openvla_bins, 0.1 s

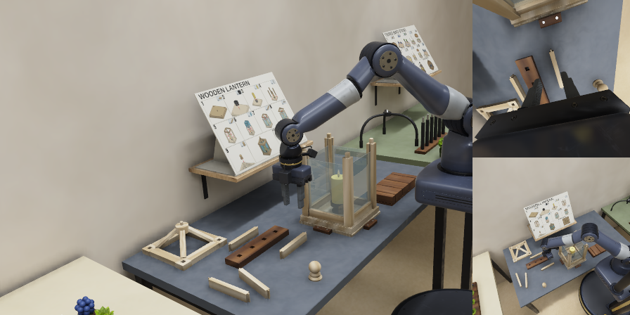R 175 137 1460, 10 94 32, 77 13 -63, 41. Base. Camera 1462, -9 -95 -31

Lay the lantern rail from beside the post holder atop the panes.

128 145 128 128 128 128 94 128 128 128
